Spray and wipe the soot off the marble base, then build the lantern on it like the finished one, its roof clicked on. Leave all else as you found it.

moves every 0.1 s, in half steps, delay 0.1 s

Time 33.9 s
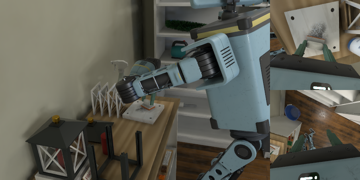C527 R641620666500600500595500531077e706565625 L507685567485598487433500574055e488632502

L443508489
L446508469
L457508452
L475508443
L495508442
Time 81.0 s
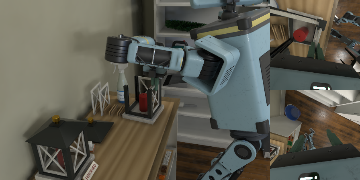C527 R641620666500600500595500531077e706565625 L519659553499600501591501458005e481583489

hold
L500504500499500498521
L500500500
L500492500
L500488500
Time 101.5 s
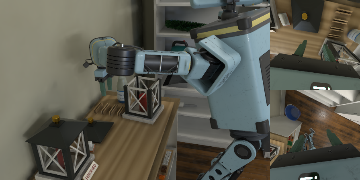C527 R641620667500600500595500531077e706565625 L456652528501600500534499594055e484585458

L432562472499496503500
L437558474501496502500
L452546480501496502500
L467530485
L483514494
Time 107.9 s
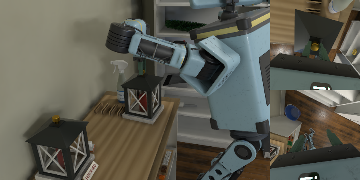C527 R641620667500600500595500531077e706565625 L504639560499600500542500591027e484572487

hold
hold
L498510501
L498518501
L498524501
L498532501
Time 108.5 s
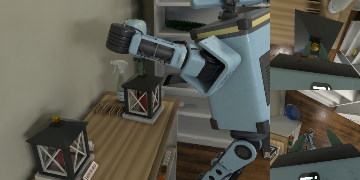C527 R642620666500600500595500531077e706565625 L504639560498600500542500591027e483572487

L498536501
L498542501
L498540501
hold
hold
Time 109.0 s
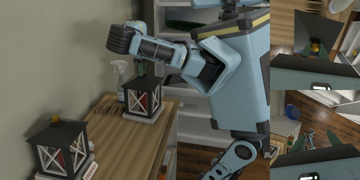C527 R642620666500600500595500531077e706565625 L504640560498600501542500591027e483573487

hold
L498514501
L498498501e503492503
L499494503
hold
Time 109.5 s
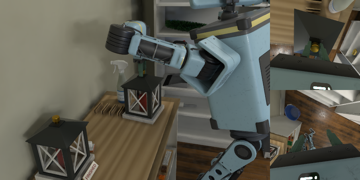C527 R641620667500600500595500531077e706565625 L504640560499600500542500591027e483572487

hold
hold
L500498500499500503530
hold
L500498500500500500500
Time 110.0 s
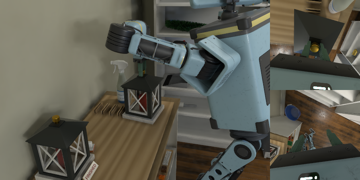C527 R641620667500600500595500531077e706565625 L504640560498600500542501591044e484572487

L500496500
L500482500
L499464498
L499444485
L496432467
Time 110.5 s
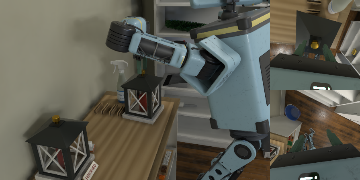C527 R641620667500600500595500531077e706565625 L503632559498600500542501591057e484569485

L493446441
L491466420e507502416
L489476412e511508410
L488478417
L491482437
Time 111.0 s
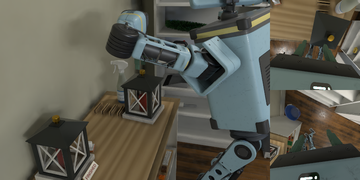C527 R641620666500600500595500531077e706565625 L501621538498600500542501591057e487570463

L495488459
L499494481
L500500494
hold
hold
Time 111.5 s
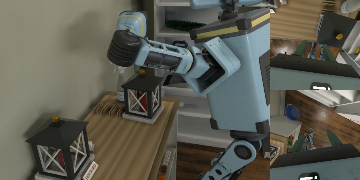C527 R641620667500600500595500531077e706565625 L500620532498600500542501591057e488572457

hold
hold
hold
hold
hold
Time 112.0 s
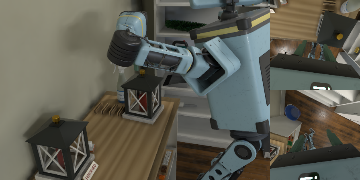C527 R641620667500600500595500531077e706565625 L500620532498600500542501591057e488572457

done
